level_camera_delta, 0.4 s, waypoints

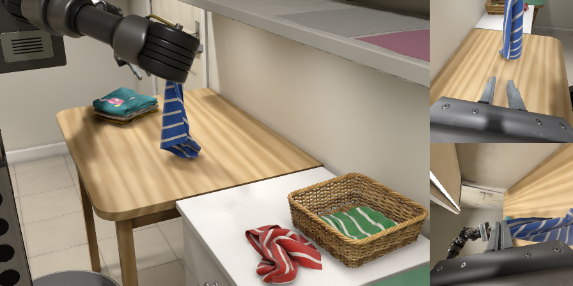R -123 368 1438, 8 36 93, 41 84 -36, 2. L -257 472 1672, 51 65 -56, -84 23 -49, 25. Camera 691, -1 40 91, 100 2 0

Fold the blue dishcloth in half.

R501500493499483471499 L509515480493503501500
